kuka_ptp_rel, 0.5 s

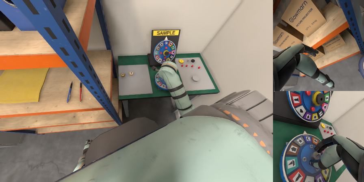R joints -1 17 3 124 29 -131 112, 348 -394 354, 2 -2 -100, 33 -94 2, 29, tips 13 19 104, 20 60 106, 6 61 105. L joints -29 16 -20 89 -19 -20 45, 177 244 81, 0 0 -100, -100 0 0, 81, tips 13 10 103, 18 -89 104, 3 -90 105. Torso joints 270. Base. Camera 100 -29 903, 39 -22 -89, -42 -91 4

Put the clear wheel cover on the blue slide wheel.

R: GRIP(38.6)
R: SET_thumb({thumb_x 0.0, thumb_y 0.5, thumb_z 0.8})
